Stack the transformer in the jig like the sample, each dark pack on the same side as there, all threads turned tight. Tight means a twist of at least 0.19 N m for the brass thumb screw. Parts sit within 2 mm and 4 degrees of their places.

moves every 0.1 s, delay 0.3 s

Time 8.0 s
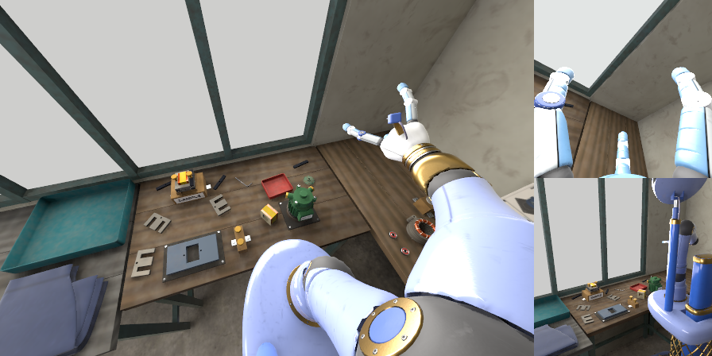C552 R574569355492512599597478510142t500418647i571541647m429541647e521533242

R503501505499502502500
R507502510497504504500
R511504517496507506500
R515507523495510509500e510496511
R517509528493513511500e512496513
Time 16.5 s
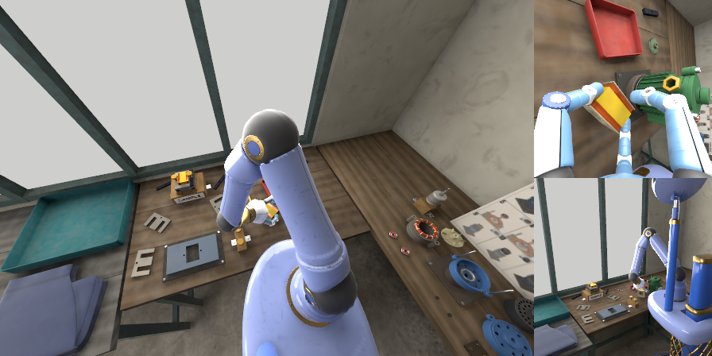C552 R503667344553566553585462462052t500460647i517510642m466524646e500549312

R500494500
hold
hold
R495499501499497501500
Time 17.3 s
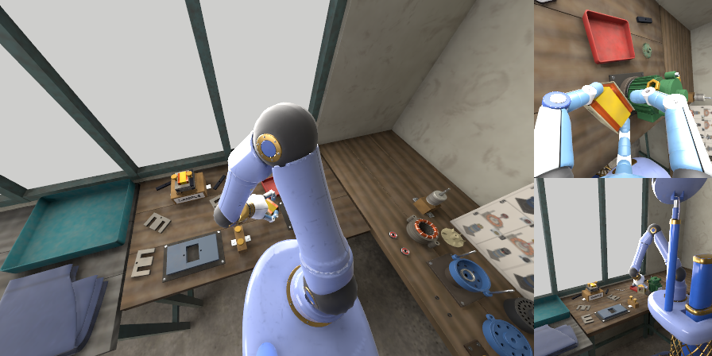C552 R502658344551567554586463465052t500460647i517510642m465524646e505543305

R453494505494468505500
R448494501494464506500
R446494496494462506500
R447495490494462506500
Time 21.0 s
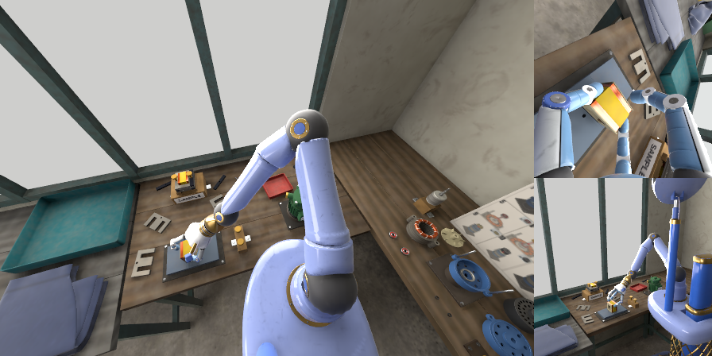C552 R423665302429568481444462574053t500459647i517510642m463522647e520563334

R501504500
R501505500
R500506500
R500506500
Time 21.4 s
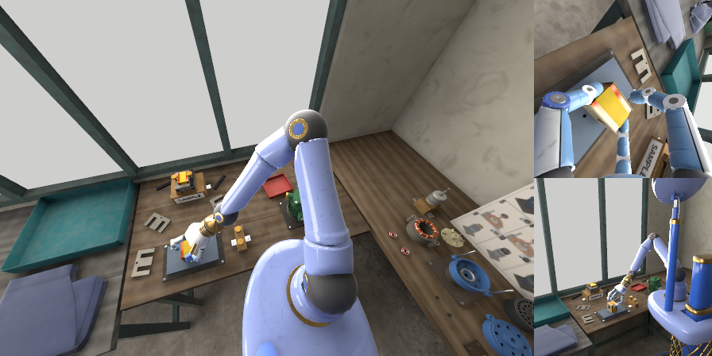C552 R423665302430568481444463574053t500459647i517510642m463522647e520563334

R501505501
R501502500
hold
hold
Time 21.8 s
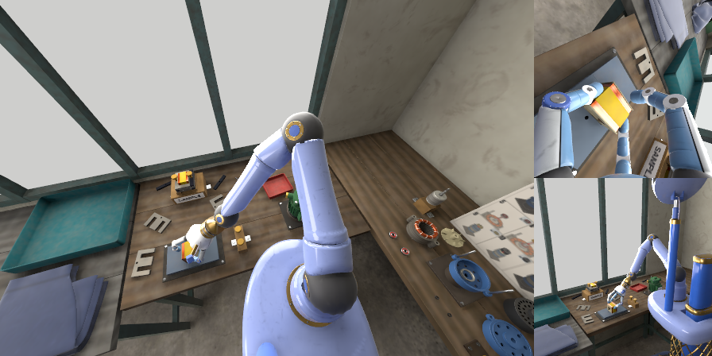C552 R423669302430568481444463574053t500459647i517510642m463522647e518565335

R500501500t500508499m509491498
Rt500499500m500500501
Ri501501500m499500500
Rt500498500i502501500m498500500
Rt500498500i503502501m498500500
Rt500497500m497500500
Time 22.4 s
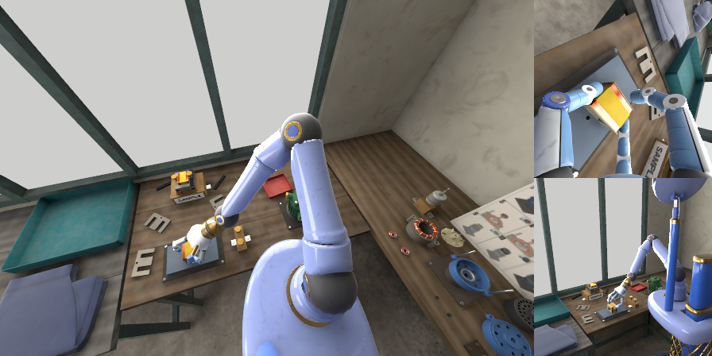C552 R423669302430569481444463574055t500458647i517510642m463524647e518566335

Rt500492500i514508503m492503500
Rt500487500i524513504m489505500
Ri525514503m489505499
Rt500495499m495503499
Ri509505500m499500499
Rm501499500
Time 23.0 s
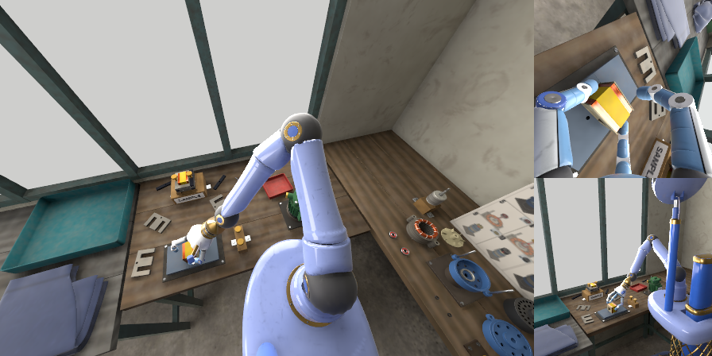C552 R423670302430569481444463574076t500449647i530518645m455526647e518566335

R500497500t500495500i506504500m497502500
R500493500t500490500i510506500m492505500
R500487500501500500500t500485500i514508500m488507500
R500481500502499500500t500489500
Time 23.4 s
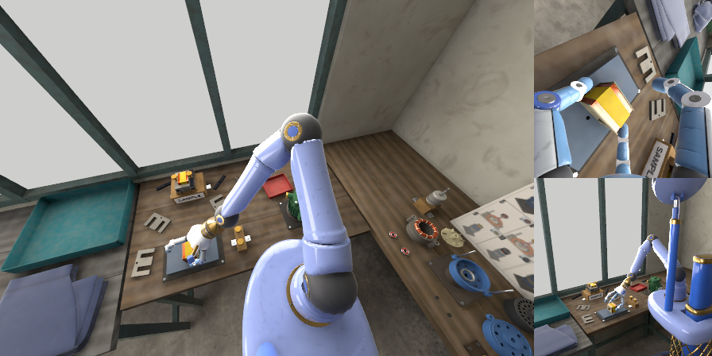C552 R423670302430569481443463574096t500444646i547527646m451528646e518566335

R497475503505497500500
R494470506511494499500i502501500
R488471510518489497500
R483476514525484496500
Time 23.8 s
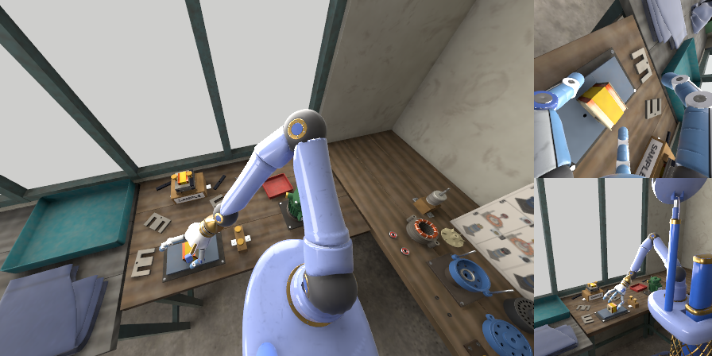C552 R423664302430569481443462573123t500430646i560535647m440535647e519561332

R479484519531479494500
R476491522536476491500
R474497523538473489500
R473501524538471487500
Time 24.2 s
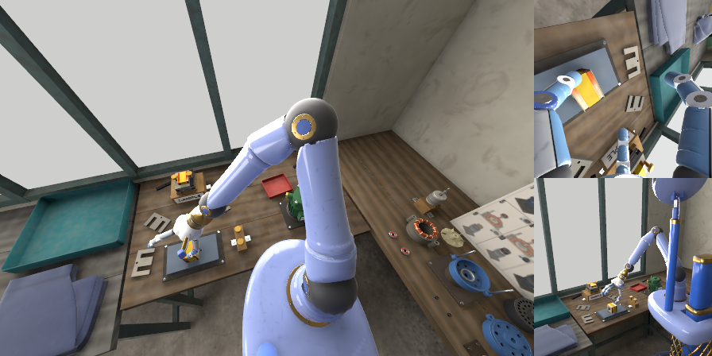C552 R419653307435575489432448552127t500429646i562536647m438535647e517548318

R474505525536471485500
R474508524535471483500
R473510525534470480500
R473512525532469478500
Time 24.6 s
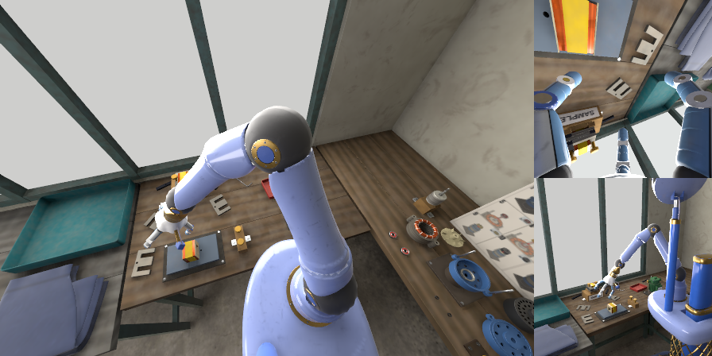C552 R409652318448585508415449491127t500429646i562536647m438535647e500542301

R474513525530469476500
R474513524529470475500
R473514525528470472500
R473515525526470470500
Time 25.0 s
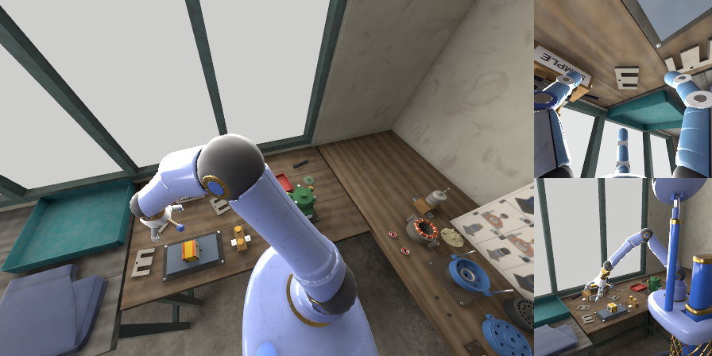C552 R399655328463589528420484442127t500429646i562536647m438535647e483550295

R475515524523472469500
R476515523521473469500
R479515521517477472500
R484514517513483477500
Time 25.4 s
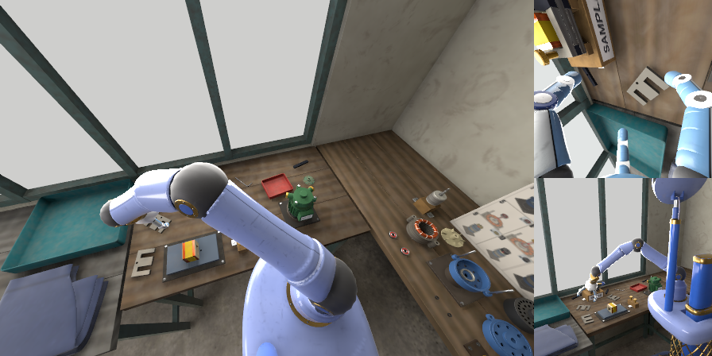C552 R389659339480585549458538418127t500429646i562536647m438535647e468566295

R489513512509488483500
R493510507506493490500
R497507504504496495500
hold
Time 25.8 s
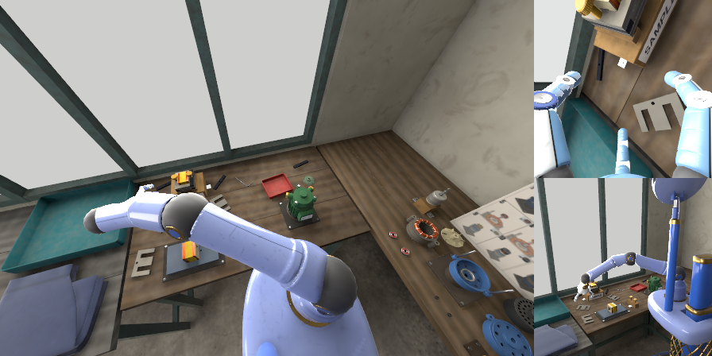C552 R379665349496574567514567427127t500428646i562536647m438536647e456587293

hold
hold
R500505501
R501510501
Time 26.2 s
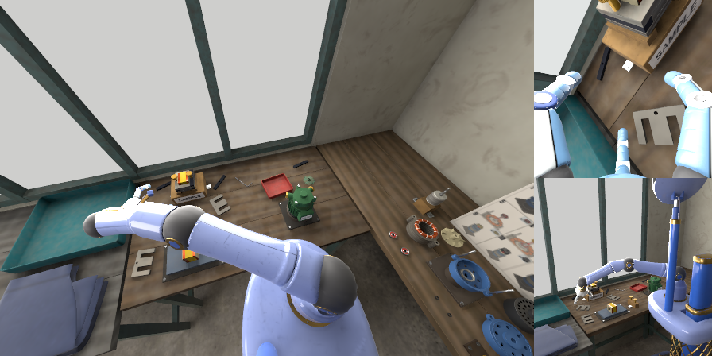C552 R377667351499571571527568432127t500428646i562536647m438536647e453595292

R501515502
R501516501
R500513501
R500509500
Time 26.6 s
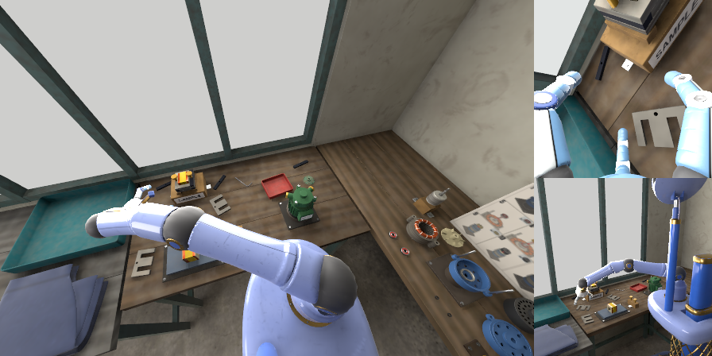C552 R377669351498571571526569432127t500428646i562536647m438536647e453596292

R503505499
R506502497
R511500495
R515500494m500502500
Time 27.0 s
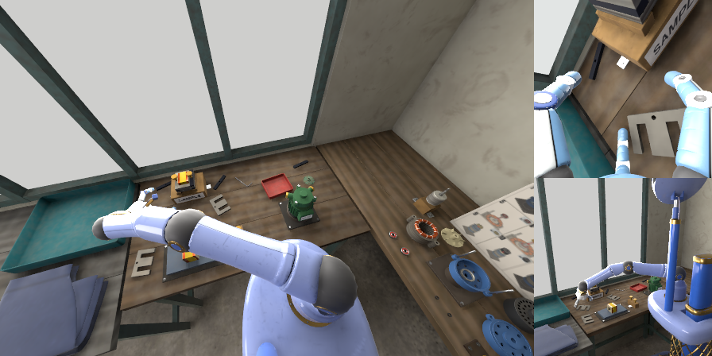C552 R377674352498570571526569432127t500428646i562536647m438536647e452600292

R517500493m501503500
R517500493
R516500493m502503500
R516500493m502504500
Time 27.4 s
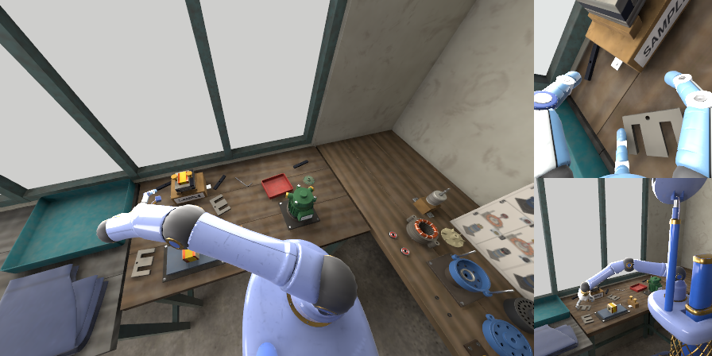C552 R381675350498570571526569432128t500428646i562536647m436534646e454593292

R517499493
R517500493m503504500
R516500494
R513500495
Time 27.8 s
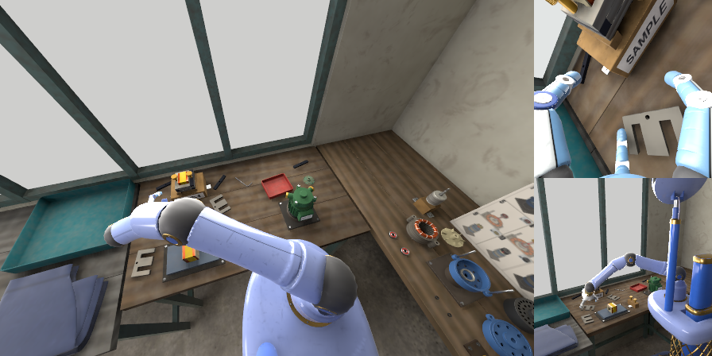C552 R387675347498570571526569432128t500428646i562536647m437534646e456585291

R508499497
R504497498
R501489500
R499482501
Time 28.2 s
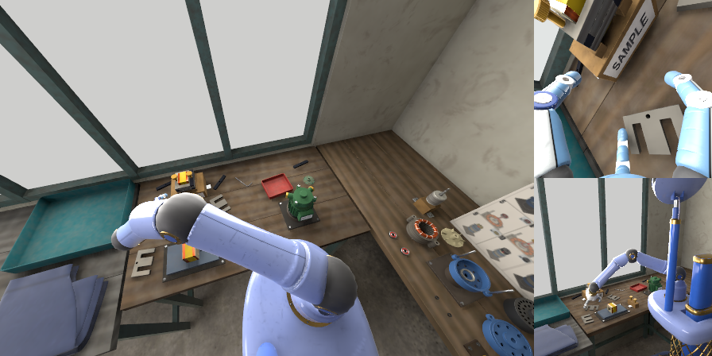C552 R394675344497571571526569432127t500428646i562536647m438536646e458579290

R499480501m500499500
R499483500m499498500
R500490500m499498500
R500496500
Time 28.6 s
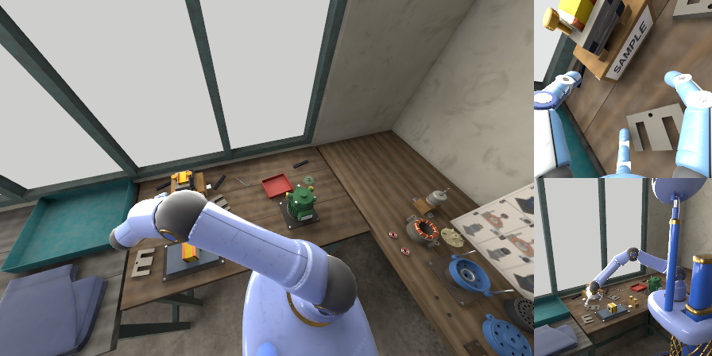C552 R395671344498571571526569432128t500428646i562536647m439538646e460576290

hold
hold
R500500500499503503500
R500500500498507506500
